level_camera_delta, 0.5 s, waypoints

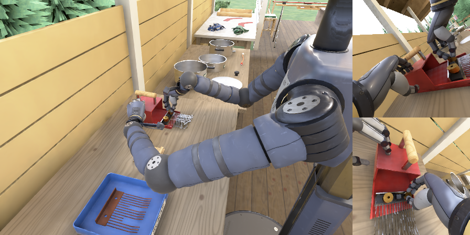R -31 583 908, -2 100 2, -62 -3 79, 10, tips 15 35 122, 23 59 125, 6 61 124, -10 42 58, -21 41 53. L -160 562 843, -5 69 72, 4 72 -69, 49, tips 15 -15 124, 21 -79 126, 4 -79 125, -13 -79 122, -28 -81 110. Base. Camera 628, 0 57 82, 100 0 0

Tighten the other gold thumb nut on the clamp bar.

R508483504501497500548t500475502i501523501m500522501r500500505l500498507 L500516501496500499485t500500500i501502499m501518497r500500500l500500500 B500500500
